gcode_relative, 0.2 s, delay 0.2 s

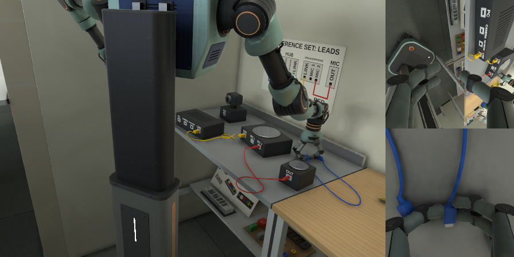R 515 -426 -2, 0 1 -100, -42 91 1, 10, tips 0 -15 128, 12 11 129, -12 14 129. L 375 347 178, 13 -57 -81, 59 -62 52, 30, tips 0 24 146, 12 -23 147, -12 -23 147. Base. Camera -731 -450 608, 83 39 -39, 44 -90 3

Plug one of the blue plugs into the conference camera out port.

T1 G91 G1 X0.3 Y-0.5 Z3.3 A0.0 B0.0 C0.0 S0.0
T2 G91 G1 X0.0 Y0.0 Z0.0 A0.0 B0.0 C0.0 S30.2
